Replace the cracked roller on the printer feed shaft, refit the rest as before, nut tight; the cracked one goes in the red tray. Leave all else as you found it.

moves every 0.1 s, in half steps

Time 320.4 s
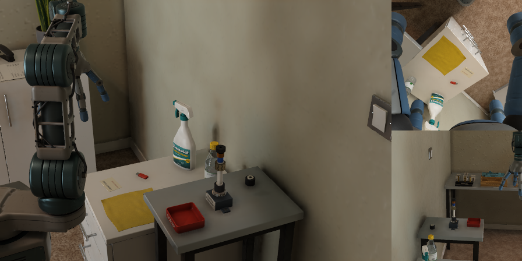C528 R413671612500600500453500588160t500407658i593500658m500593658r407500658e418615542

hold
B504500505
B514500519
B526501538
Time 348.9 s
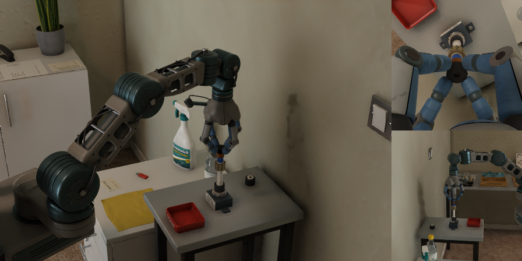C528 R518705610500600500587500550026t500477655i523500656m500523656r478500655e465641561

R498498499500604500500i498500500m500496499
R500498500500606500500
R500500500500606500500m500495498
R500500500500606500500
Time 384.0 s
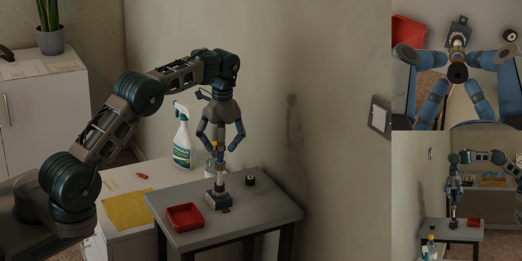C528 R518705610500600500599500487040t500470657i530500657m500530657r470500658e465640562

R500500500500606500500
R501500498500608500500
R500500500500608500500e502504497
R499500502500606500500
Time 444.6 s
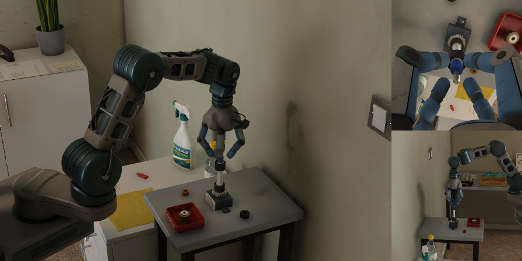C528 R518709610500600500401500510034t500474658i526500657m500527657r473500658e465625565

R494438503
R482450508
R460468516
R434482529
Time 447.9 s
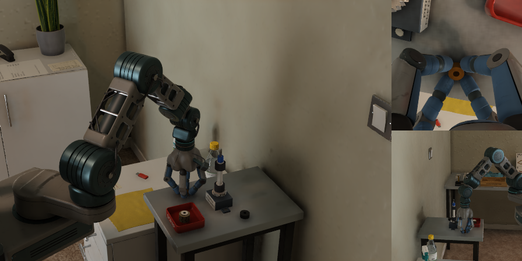C528 R491751621500600500401500510020t500480656i519500656m500519656r481500656e463634579

Rt500511496i485500494
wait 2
Rr513500494
hold
Ri487500494
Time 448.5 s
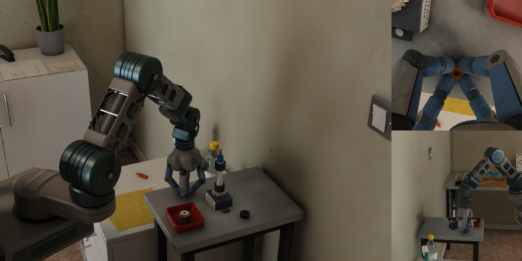C528 R491751621500600500401500510015t500482656i517500656m500517656r483500656e463634579

R500490500
R500474500
R500450500
R500424500500498500500
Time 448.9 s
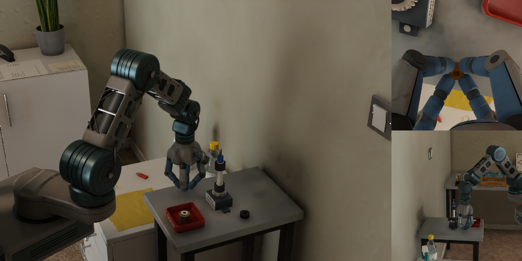C528 R491746621500600500401500510015t500482656i517500656m500517656r483500656e461631577

R500406500500496500500
R500394500500494500500
R503390499499494502500
R504388498499492502500
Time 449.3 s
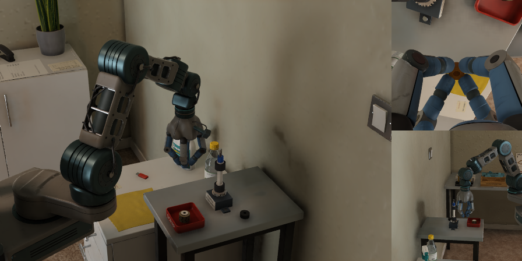C528 R492721621500600500400500506015t500482656i517500656m500517656r483500656e456623569

R512390495499492502500
R524394491500494500500
R539408486498494499500
R552428479497492501500
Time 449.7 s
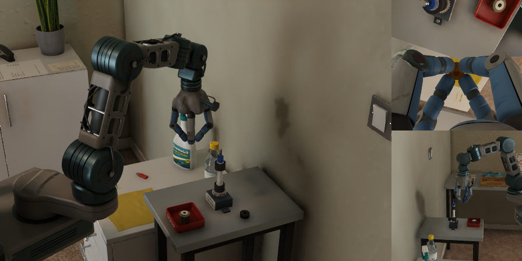C528 R498700618501600500400501501015t500482656i517500656m500517656r483500656e453619563

R566452474499492502500
R581478469500492500500
R579498468500494500500e540522503
R567514473500494500500
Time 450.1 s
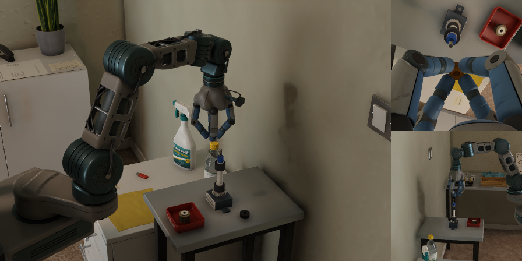C528 R512695613500600500400500496015t500482656i517500656m500517656r483500656e460621563

R544524480500494500500
R521530492499492497500
R506526497499494497500
hold
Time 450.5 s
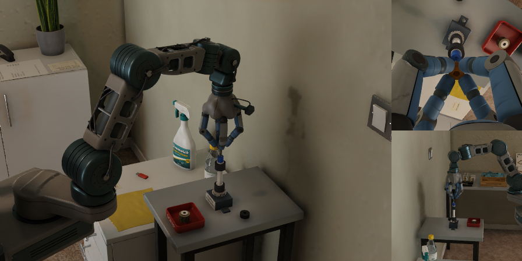C528 R518701610500600500400500491015t500482656i517500656m500517656r483500656e463624564

R500502500
hold
hold
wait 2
R500502500
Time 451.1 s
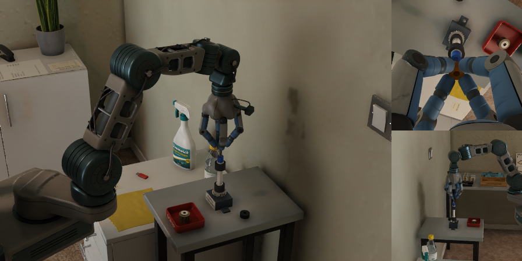C528 R518701610500600500400500491015t500482656i517500656m500517656r483500656e463624564

R502504501
R502506501
R500508500i486500493m500488494r512500494
R500512500
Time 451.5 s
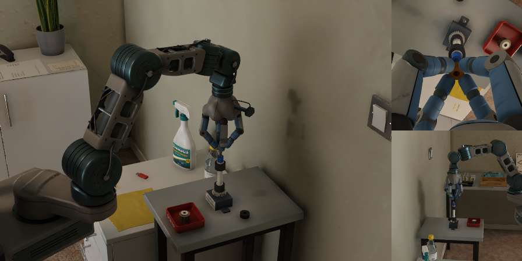C528 R518703610500600500400500491015t500482656i517500656m500517656r483500656e464624564

R500512500
R500512500
R498510499
R500510500
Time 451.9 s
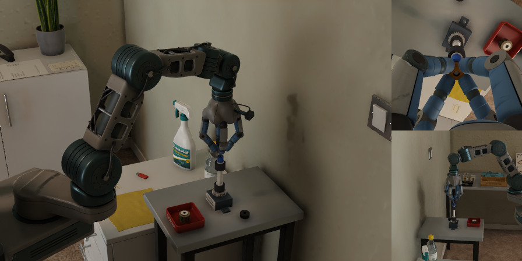C528 R518705610500600500400500491015t500482656i517500656m500517656r483500656e464625564

R500510500
R500512500
R500512500
R500510500
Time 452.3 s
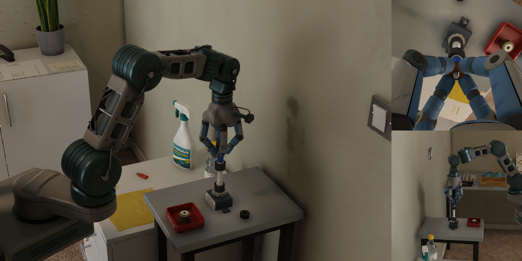C528 R518708610500600500400500491015t500482656i517500656m500517656r483500656e464625565

R500510500
hold
hold
Rt500505498i490500495m500491496r509500496
Rt500502499i496500498m500497498r503500498
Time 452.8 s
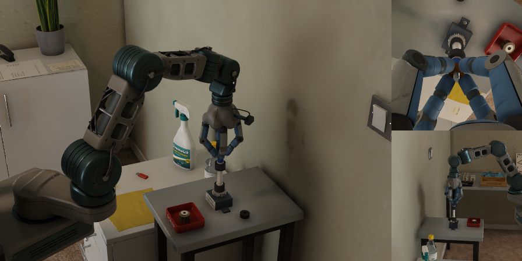C528 R518709610500600500400500491016t500482656i518500656m500517656r482500656e465625565

Rt500499500i501500500m500501500r499500500
Rt500497500i503500500m500503500r497500500
Rt500495500i505500500m500505500r495500500
Rt500488500i512500500m500513500r488500500
Rt500490501i511500501m500511501r489500501
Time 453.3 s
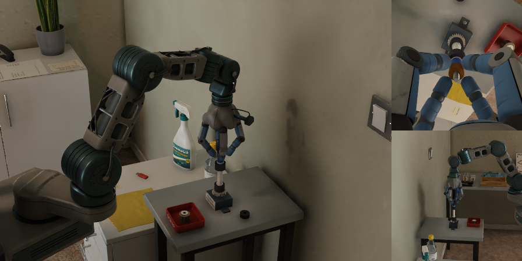C528 R518709610500600500400500491027t500476656i523500656m500522656r477500656e465625565

Rr492500501
hold
hold
R499498502
R499484502500498500500
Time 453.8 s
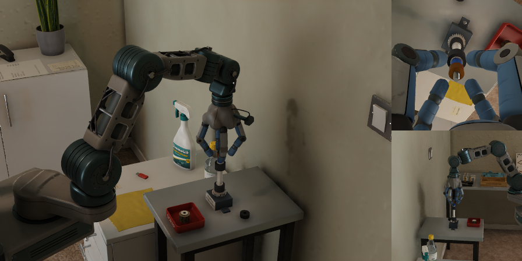C528 R518709610500600500400500491042t500469657i531500657m500530657r470500657e465625565

R500470500
R502458497500496500500
R506452494
R517458482500498500500
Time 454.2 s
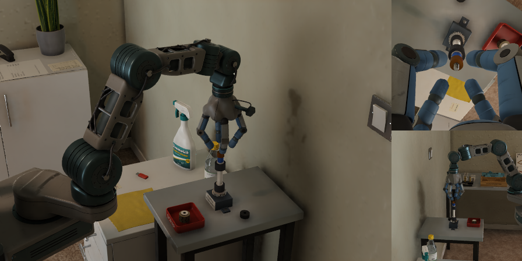C528 R519701610500600500401500489042t500469657i531500657m500530657r470500657e463624564

R533474468500496500500
R548490454
R555504447499498502500
R551524449500498500500
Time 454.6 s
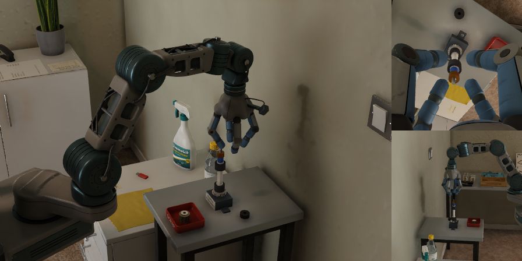C528 R526697602500600500401500487042t500469657i531500657m500530657r470500657e467625561

R544546457500496500500
R534568467
R526586476500496500500
R516596484e525530496
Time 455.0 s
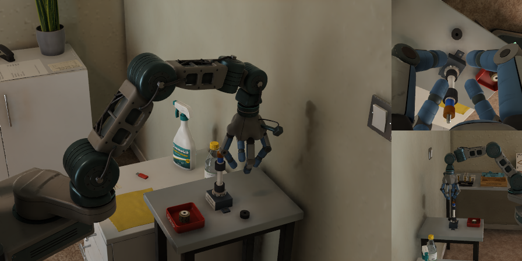C528 R535711593499600500401499484042t500469657i531500657m500530657r470500657e474630560

R508598491499498497500e522534499
R501598498499496497500
R500596500
R501586503501498498500
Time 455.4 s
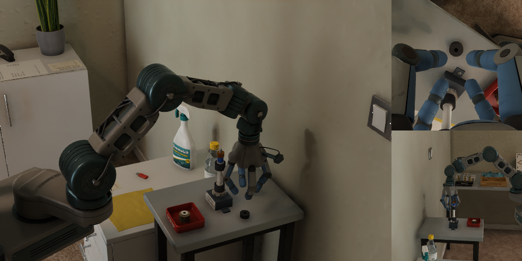C528 R536730592500600500402500482042t500469657i531500657m500530657r470500657e479637561

R500572500
R500552500
R500538500
R500520500
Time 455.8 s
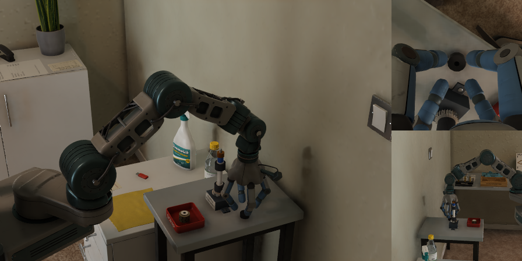C528 R537745592500600500402500481042t500469657i531500657m500530657r470500657e482642563

hold
hold
R498512499
R499524497
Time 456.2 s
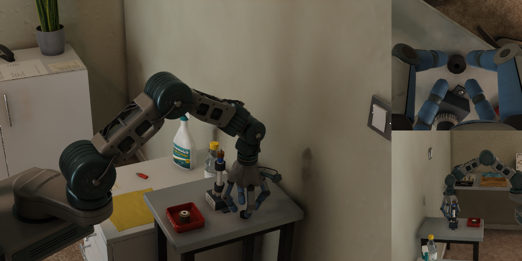C528 R536747592500600500402500481042t500469657i531500657m500530657r470500657e483642563

R501528498
R502522501
R499514502
hold
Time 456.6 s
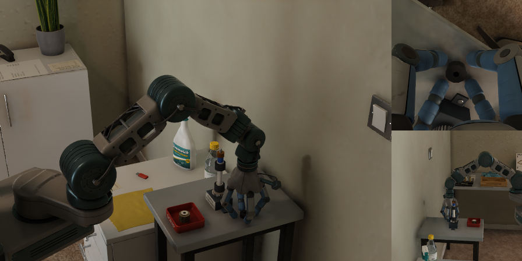C528 R537751592500600500402500481042t500469657i531500657m500530657r470500657e484645564

hold
hold
Rt500511500i489500500m500489500r511500500
Rt500502499i496500499m500497499r504500499
Rt500503500i496500500m500497500r503500500
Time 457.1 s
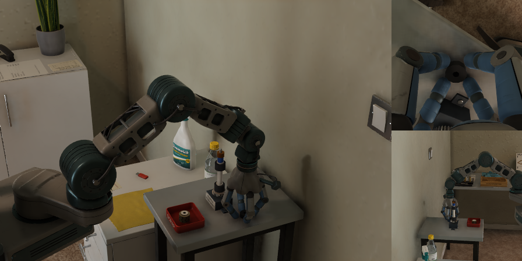C528 R536751592500600500402500481033t500474658i527500658m500526657r473500657e484645564

Rt500505500i495500500m500496500r505500500
Rt500504501i496500501m500497501r503500501
Rt500505500i496500500m500496500r504500500
Rt500501500i499500500m500499500r501500500
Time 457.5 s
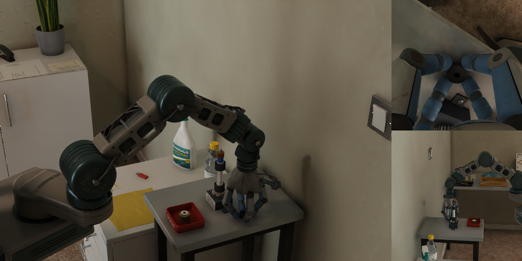C528 R536751592500600500402500481026t500478658i522500658m500523658r477500658e484645564

R500500500t500505498i493500497m500494497r507500497
Rt500508496i487500494m500488494r513500494
Rt500510495i484500492m500485493r515500492
hold
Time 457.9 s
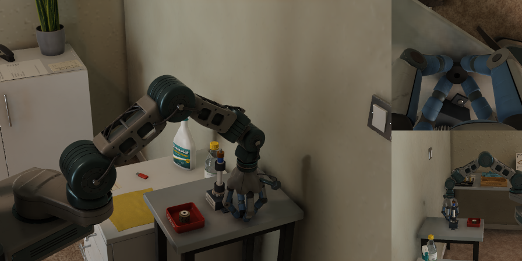C528 R536751592500600500402500481023t500480657i521500657m500522657r479500657e484645564

Ri486500493r514500493
hold
hold
R500490500
R500474500
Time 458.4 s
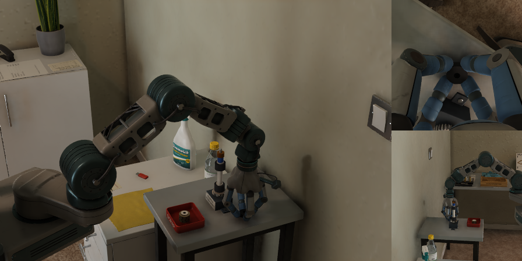C528 R536751592500600500402500481023t500480657i521500657m500521657r479500657e484644564

R500450500500496500500
R500426500499490502500
R500406500499484502500
R500394500500482500500
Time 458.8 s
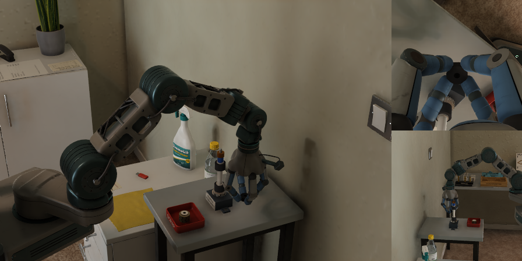C528 R537736592500600500403500475023t500480657i521500657m500521657r479500657e480638562

R500404500500482500500
R498428499499486502500e484488488
R499446502499488502500e488504486
R502452501500490500500e492532479
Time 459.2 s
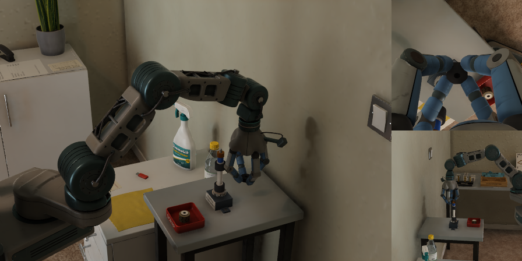C528 R536718592500600500407500463023t500480657i521500657m500521657r479500657e475634559

R501452503500490500500e493562477
R492450505502490501500e496582479
R487448511502490501500
R487448511499488502500e503524499
